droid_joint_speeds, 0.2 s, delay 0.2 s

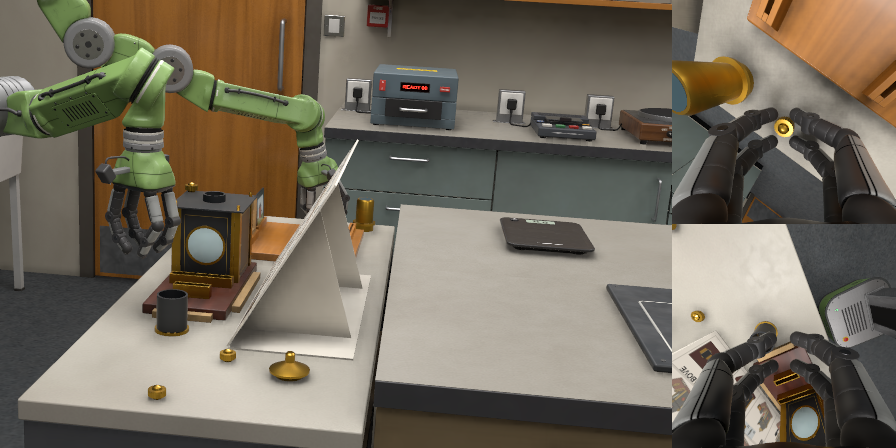R joints 23 -19 76 53 124 143 -54, 457 -354 138, 0 0 -100, -91 42 0, 14, tips 18 -15 147, 18 15 147, -18 14 146, -18 -15 147. L joints 15 33 29 18 16 -75 38, 677 377 18, 25 15 -96, -83 -48 -29, 12, tips 19 13 146, 18 -15 146, -18 -15 146, -18 14 146. Torso joints 771. Base. Camera 863 -1706 543, -8 97 -25, 99 9 6

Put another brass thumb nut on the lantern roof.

[0.00, 0.00, 0.00, 0.00, 0.00, 0.00, 0.00, 0.89, 0.000, 0.000, 0.000, 0.000, 0.000, 0.000, 0.000, 0.000, 0.000, 0.000, 0.000, 0.000, 0.00, 0.01, -0.01, 0.00, 0.00, 0.00, 0.00, 0.96, 0.000, -0.030, -0.005, 0.000, 0.020, 0.000, 0.000, 0.021, -0.001, 0.000, -0.025, 0.000, 0.000, 0.000, 0.000, 0.00]
